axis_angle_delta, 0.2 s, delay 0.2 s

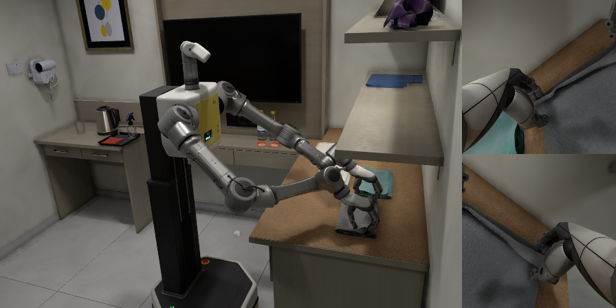R 798 -130 38, 11 0 -99, 99 -1 11, 40, tips 14 22 134, 25 79 135, 7 79 135, -11 79 131. L 795 100 38, 12 0 -99, -99 1 -12, 40, tips 14 -23 134, 25 -78 135, 7 -79 135, -11 -79 132. Base. Camera 884 -1544 887, -37 86 -36, 93 37 -7

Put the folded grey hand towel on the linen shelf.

right position: 0.3 0.0 0.1; gripper: 4.0; thumb: 0.0 0.0 0.0; index: 0.0 0.0 0.0; middle: 0.0 0.0 0.0; ring: 0.0 0.0 0.0
left position: 0.2 0.0 0.1; gripper: 3.9; thumb: 0.0 0.0 0.0; index: 0.0 0.0 0.0; middle: 0.0 0.0 0.0; ring: 0.0 0.0 0.0
base: 0.0 0.0 0.0
